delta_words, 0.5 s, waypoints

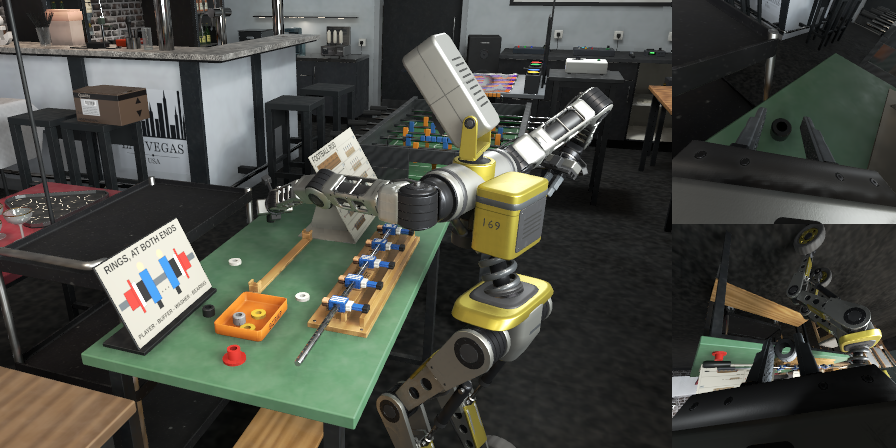R 686 629 1825, -56 77 -31, 49 0 -87, 28. L -223 700 1840, -23 48 85, 97 0 26, 48. Base. Camera 740, 0 38 93, 100 0 0

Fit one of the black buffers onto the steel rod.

R right 0 close 28 L left 1 down 20 away 2 tipaway 0 B500500500
